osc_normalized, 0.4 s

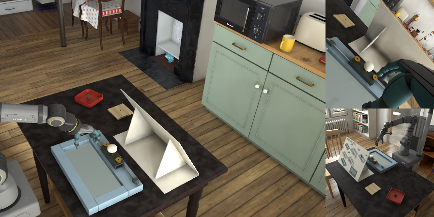R 395 -85 932, 0 0 -100, 100 -2 0, 60, tips 13 3 104, 20 75 105, 6 76 105. Base. Camera 5 -1025 1851, 50 63 -59, 81 -58 8

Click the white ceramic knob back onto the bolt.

done
